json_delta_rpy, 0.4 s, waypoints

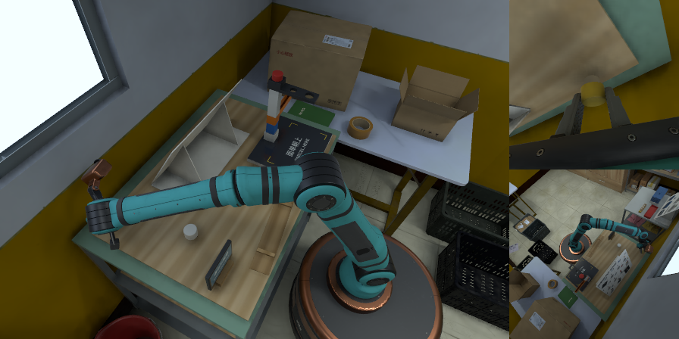R 915 337 56, 50 -28 -82, 49 87 0, 32. Base. Camera 297 618 959, 25 -58 -78, -90 -43 4

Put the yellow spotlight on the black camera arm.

{"arm": {"position": {"x": -112.2, "y": -91.6, "z": 90.4}, "rotation": {"roll": 0.6, "pitch": 0.5, "yaw": 4.0}, "grip": 0.00}, "base": {"forward": 0.2, "left": 0.2, "turn_left": 0.0}}
